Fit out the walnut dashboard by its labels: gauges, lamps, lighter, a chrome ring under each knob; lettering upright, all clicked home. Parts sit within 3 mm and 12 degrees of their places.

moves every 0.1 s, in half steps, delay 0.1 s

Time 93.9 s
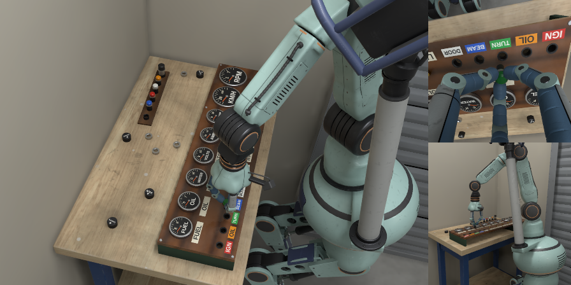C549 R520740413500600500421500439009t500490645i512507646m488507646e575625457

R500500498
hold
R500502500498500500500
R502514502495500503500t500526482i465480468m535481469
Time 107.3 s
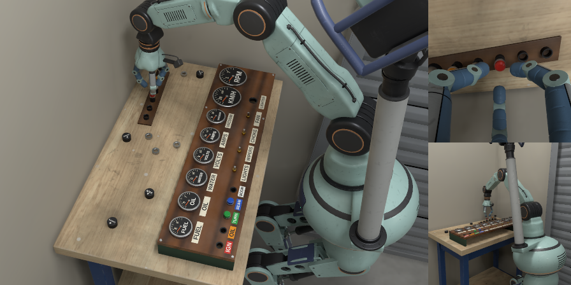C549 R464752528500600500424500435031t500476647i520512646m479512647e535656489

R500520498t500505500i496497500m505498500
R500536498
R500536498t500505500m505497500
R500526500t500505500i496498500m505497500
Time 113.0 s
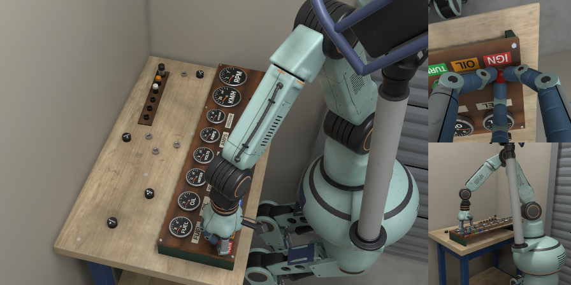C549 R515752392499600497420498440008t500488645i511507645m490507645e561631442

hold
R500498500t500515492i482489488m519489487
R500494500t500501500i499500500m501500500
R500482500t500498500i502501500m498501500
R498468502t500496500i504502500m497502500
R491466525t500492500i507503500m492504500
R483476551t500491501
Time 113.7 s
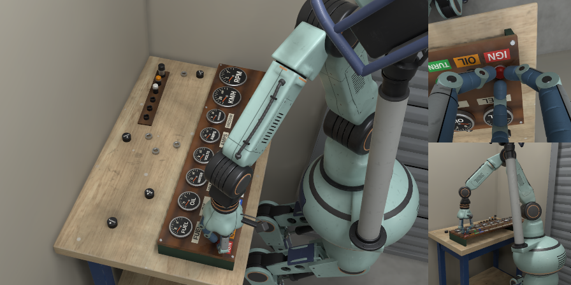C549 R515748392499600498420498440012t500486645i513508645m488508646e563630443

R473486582500498500500i505503501m493503501
R465494600500496500500i503502501
R462500611502494500500
R461502616502494500500t500499500
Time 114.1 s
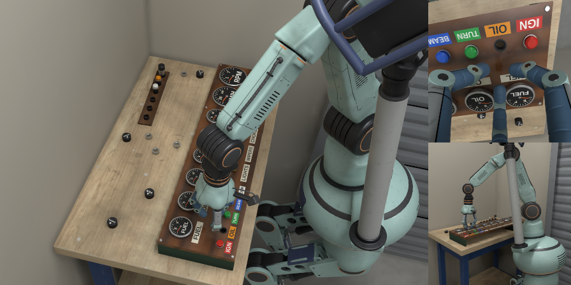C549 R510744408499600497421498438029t500477646i519511646m480512647e566628451

R461504616502494502500
R461504616502494502500
R460506614504494499500
R460506614504494499500
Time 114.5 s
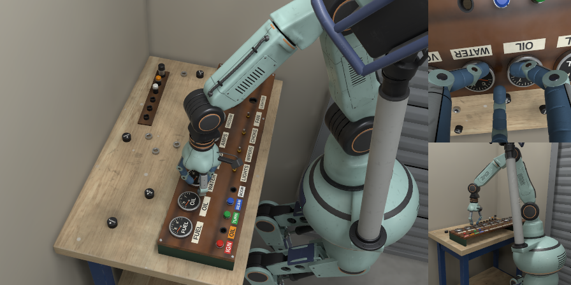C549 R501745434499600497424498435031t500476646i520512646m480512647e567628457

R461504616502494502500
R461504616502494502500
R460506614502494502500
R458506614502494502500
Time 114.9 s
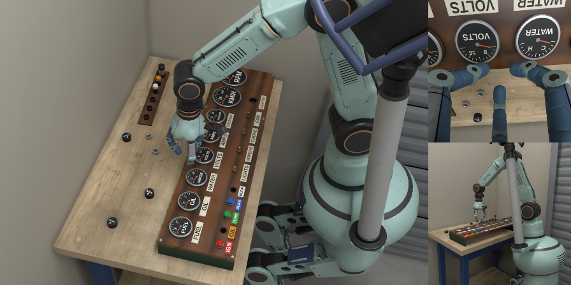C549 R493746459500600498427498431031t500476646i520512646m480512647e562629462

R458506614504494499500
R458504614504494499500
R460504614502494502500
R459506616502494502500
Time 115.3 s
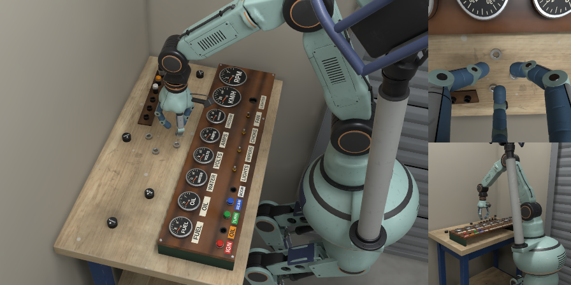C549 R484747484500600499430499428031t500476646i520512646m480512647e554634468

R459506616502494500500
R458506614502494500500
R459506616502494502500
R460508614502496502500
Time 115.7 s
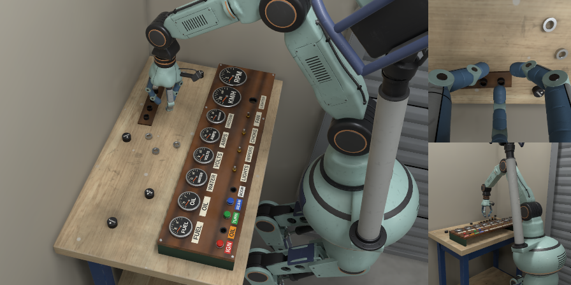C549 R476748509500600499434500425031t500476646i520512646m480512647e545642479

R463512607502496502500
R465516598
R475518569
R485518540
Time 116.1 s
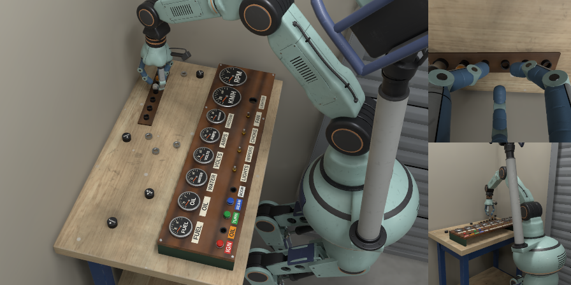C549 R468750533500600499436500423031t500476646i520512646m480512647e537654491

R493510516
hold
hold
hold
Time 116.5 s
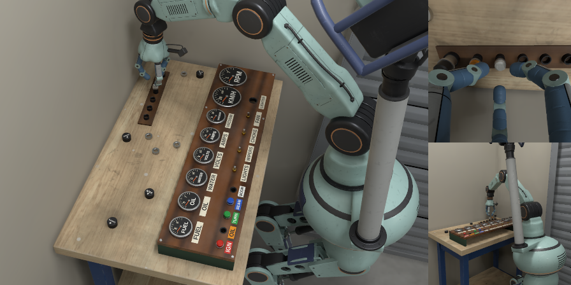C549 R466752538500600500436500423031t500476646i520512646m480512647e535659494

R500518498t500505500i496498500m504497500
R500536498
R500536500t500505500i496498500m505497500
R500526500t500505500i496497500m505498500
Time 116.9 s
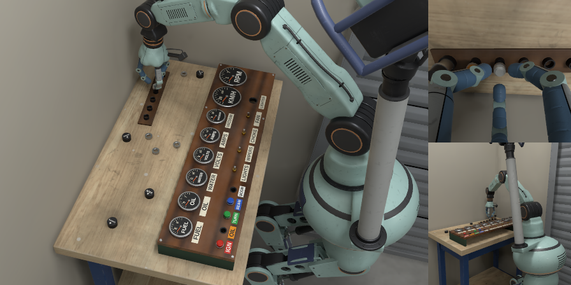C549 R466757538500600500436500423023t500480646i517510646m483510647e534660494

R500514500t500505500i496497500m505498500
Rt500505500i496497500m505497500
Rt500505500i496498500m505497500
Rt500505498i493496497m507496496
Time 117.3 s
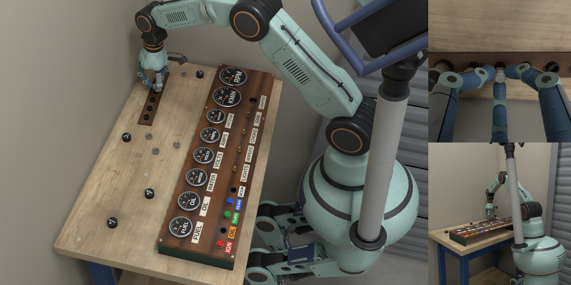C549 R466760538500600500436500423014t500485647i514508647m487508647e533661495

Rt500516491i479488486m521488485
R500498500t500526482i468482472m532481471
R500484500t500528480i465480468m535480468
R502468498i465481469m534480469
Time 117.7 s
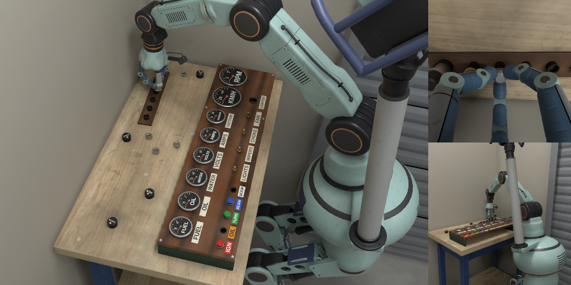C549 R466759538500600500436500423010t500488646i512506646m489507646e533661495

R507452486
R516444472t500526482
R529446448
R541456427500502500500
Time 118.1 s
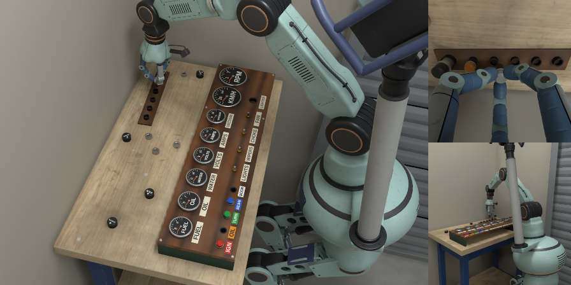C549 R468749534499600500436500423009t500488645i512507646m489507646e537655491

R551470410
R557480401500502498500
R559488396
R559492396498502498500
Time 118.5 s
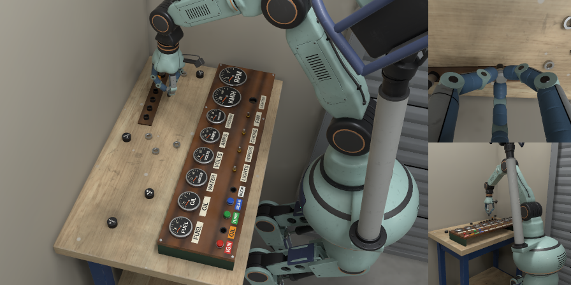C549 R480743514499600501435500424009t500488645i512507646m489507646e548641480

R560494396
R559494396
R559494396500502498500
R557494399
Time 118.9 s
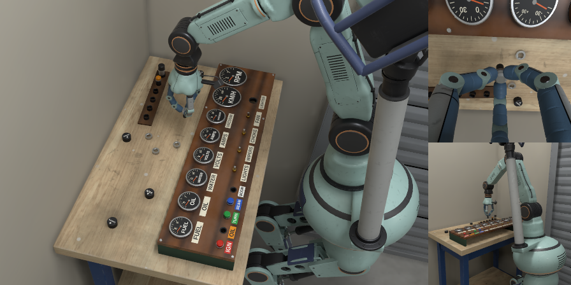C549 R492741490499600501434500425009t500488645i512507646m489507646e561631469

R557494399498502498500
R559496396498502498500
R557496399
R559494396498502498500
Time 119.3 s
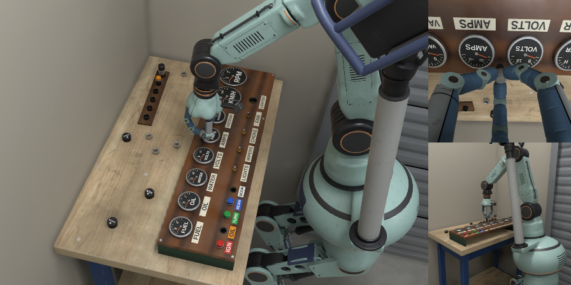C549 R505740468500600501433500426009t500488645i512507646m489507646e574625463

R559494396
R557496399498502498500
R554498402
R548500411
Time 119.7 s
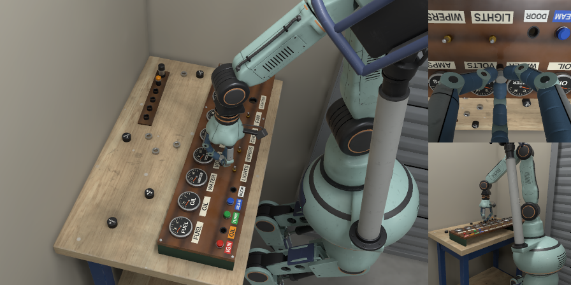C549 R518739445500600501432500427009t500488645i512507646m489507646e585623462

R534502435i464482469m534480469
R522504460
R508504482
hold
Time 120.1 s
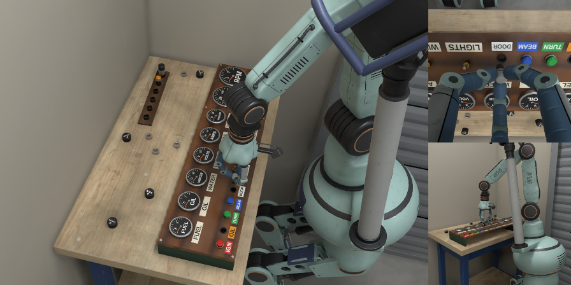C549 R525739433500600500432500427009t500489645i512507646m489507646e587622463

hold
hold
R498514502497500503500
R498530502493500506500
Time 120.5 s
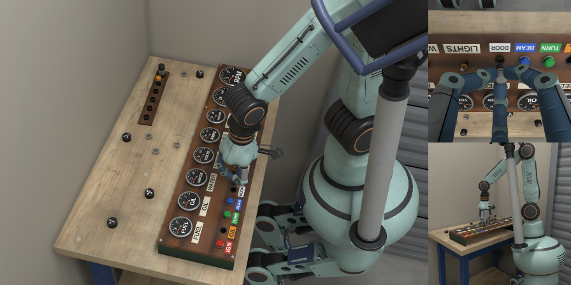C549 R525740433500600499432499427009t500489645i512507646m489507646e586623463

R500534502
R500532500
R500536500
R500540500
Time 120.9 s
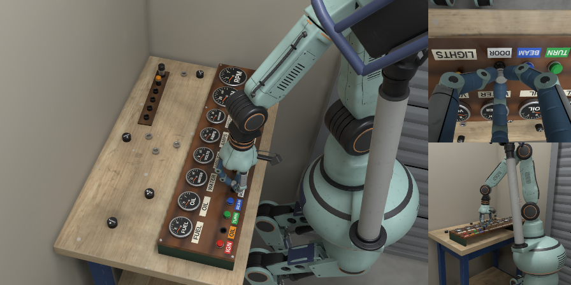C549 R525748433498600497432496427009t500489645i512507646m489507646e583623462

R500538500
R500532500
R500528500i466481470
hold
